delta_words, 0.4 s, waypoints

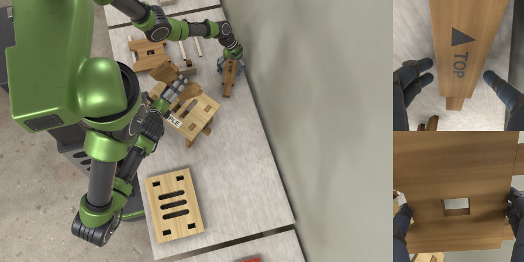R -65 1183 641, 50 0 87, 43 -87 -25, 124, tips 0 -73 146, 12 69 147, -12 69 147. L 175 1508 882, -5 95 -31, 99 0 -15, 69, tips 0 44 145, 12 -43 147, -12 -43 147. Base. Camera 1535, 1 93 36, 100 -1 0

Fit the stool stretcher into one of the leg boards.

R up 1 tipaway 0 close 15t500536506i500471504m500471504 L left 1 down 8 tipaway 0 close 1t500500500i500500500m500500500 B500500500
